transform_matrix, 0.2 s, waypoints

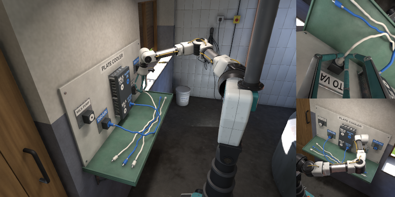R 645 -395 134, 17 5 -98, -19 98 2, 3, tips 0 -13 198, 3 5 200, -2 5 195. Base. Camera 99 709 782, 35 -79 -50, -92 -38 -4
matrix: -0.968 -0.186 0.168 0.645 -0.180 0.982 0.049 -0.395 -0.174 0.017 -0.985 0.134; gripper: 0.003; thumb: 0.000 -0.013 0.198; index: 0.003 0.005 0.200; middle: -0.002 0.005 0.195
base: 0.000 0.000 0.000

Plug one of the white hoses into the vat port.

matrix: -0.969 -0.189 0.163 0.637 -0.183 0.982 0.048 -0.392 -0.169 0.017 -0.986 0.134; gripper: 0.025; thumb: 0.000 -0.025 0.200; index: 0.021 0.012 0.200; middle: -0.021 0.012 0.200
